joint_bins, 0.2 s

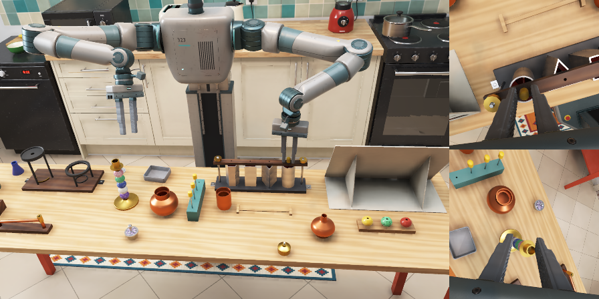R joints 111 48 -106 137 -106 77 34, 532 -197 319, 42 4 -91, 77 -54 33, 39. L joints 80 72 -97 125 -102 78 45, 451 388 143, 0 -1 -100, -16 -99 1, 25. Torso joints 745. Base. Camera 1675 326 1049, -81 -12 -57, -11 99 -6

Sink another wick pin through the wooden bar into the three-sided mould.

128 128 128 128 128 128 128 78 134 130 133 131 136 136 128 49 128 128 128 128
